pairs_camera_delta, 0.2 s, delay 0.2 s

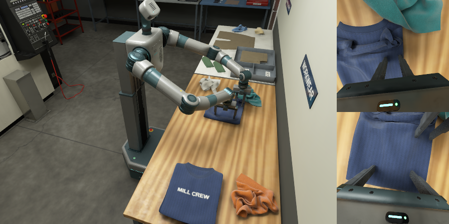R 427 22 1692, 12 55 83, 95 19 -26, 128. L 554 -58 1761, 2 78 63, 95 19 -26, 40. Base. Camera 1941, -2 -77 -63

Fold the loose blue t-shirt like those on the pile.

R: position x=+0 y=+4 z=+6 | L: position x=+0 y=+0 z=+0 | base forward=+0 left=+0 turn_left=+0.0
